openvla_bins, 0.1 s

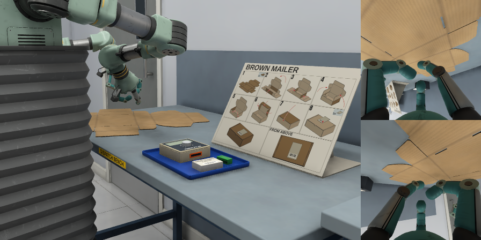R -170 -73 1458, 30 62 72, -58 -48 65, 9, tips 0 0 147, 16 10 108, -16 10 109. L -251 -131 1664, 37 93 4, -11 1 99, 9, tips 0 0 146, 16 -9 108, -16 -10 108. Base. Camera 1125, 0 -98 -20

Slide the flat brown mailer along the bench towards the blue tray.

126 128 126 122 134 137 16 128 128 128 128 128 128 128 128 128 128 128 128 128 128 128 16 128 128 128 128 128 128 128 128 128 128 128 128
